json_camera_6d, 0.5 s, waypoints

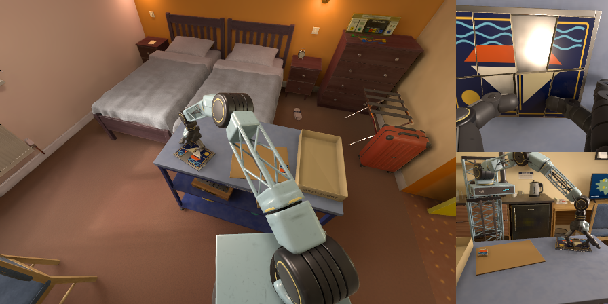R -224 -34 1233, -1 62 78, -80 -47 37, 41, tips 0 -33 159, 30 111 168, 0 31 161, -30 126 155. Base. Camera 1801, 0 -63 -78
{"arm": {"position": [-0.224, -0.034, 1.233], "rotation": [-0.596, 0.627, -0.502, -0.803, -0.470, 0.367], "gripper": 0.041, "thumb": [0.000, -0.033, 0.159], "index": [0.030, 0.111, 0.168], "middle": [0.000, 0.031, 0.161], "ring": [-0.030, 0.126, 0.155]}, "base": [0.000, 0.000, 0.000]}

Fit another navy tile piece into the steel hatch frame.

{"arm": {"position": [-0.224, -0.033, 1.234], "rotation": [-0.596, 0.627, -0.502, -0.803, -0.471, 0.367], "gripper": 0.026, "thumb": [0.000, -0.029, 0.158], "index": [0.030, 0.113, 0.167], "middle": [0.000, 0.026, 0.159], "ring": [-0.030, 0.126, 0.155]}, "base": [0.000, 0.000, 0.000]}
